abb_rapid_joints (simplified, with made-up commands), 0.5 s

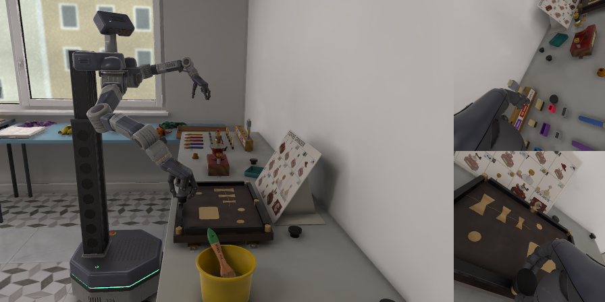R joints 85 70 -70 34 92 -57 -52, 403 -723 88, 2 0 -100, 98 -19 2, 36, tips 16 20 124, 24 71 125, 7 72 125, -10 43 56, -22 42 51. L joints 77 96 -78 88 114 -69 -30, 489 340 309, 0 0 -100, -76 65 0, 96, tips 15 12 123, 24 -106 124, 6 -107 125, -10 -41 66, -22 -39 60. Torso joints 608. Base. Camera 438 -1856 555, 10 96 -26, 99 -10 2
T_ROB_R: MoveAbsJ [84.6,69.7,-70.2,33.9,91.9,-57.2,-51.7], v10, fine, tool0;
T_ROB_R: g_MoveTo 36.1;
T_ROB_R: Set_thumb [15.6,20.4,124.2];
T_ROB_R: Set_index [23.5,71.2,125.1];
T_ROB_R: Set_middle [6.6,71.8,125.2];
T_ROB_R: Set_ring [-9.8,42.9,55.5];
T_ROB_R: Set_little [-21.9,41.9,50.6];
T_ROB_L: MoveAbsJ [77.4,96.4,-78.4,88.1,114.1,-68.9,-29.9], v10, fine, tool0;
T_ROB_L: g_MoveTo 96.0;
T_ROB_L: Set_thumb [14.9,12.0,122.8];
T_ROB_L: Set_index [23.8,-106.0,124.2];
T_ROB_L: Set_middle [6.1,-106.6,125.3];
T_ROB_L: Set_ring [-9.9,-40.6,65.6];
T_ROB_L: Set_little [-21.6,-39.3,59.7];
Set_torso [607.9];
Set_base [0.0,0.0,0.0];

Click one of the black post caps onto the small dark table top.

T_ROB_R: MoveAbsJ [83.2,69.5,-70.0,32.7,91.6,-56.7,-51.7], v20, fine, tool0;
T_ROB_R: g_MoveTo 21.4;
T_ROB_R: Set_thumb [18.1,48.9,116.1];
T_ROB_R: Set_index [21.7,56.7,121.4];
T_ROB_R: Set_middle [5.7,57.8,120.2];
T_ROB_R: Set_ring [-9.9,42.3,56.0];
T_ROB_R: Set_little [-21.5,41.9,50.7];
T_ROB_L: MoveAbsJ [77.1,96.5,-78.5,87.9,114.1,-68.9,-29.9], v10, fine, tool0;
T_ROB_L: Set_thumb [14.9,11.9,122.8];
T_ROB_L: Set_index [23.7,-106.2,124.5];
T_ROB_L: Set_ring [-10.0,-40.6,65.2];
T_ROB_L: Set_little [-21.0,-39.3,59.2];
Set_base [-0.2,0.1,-0.1];
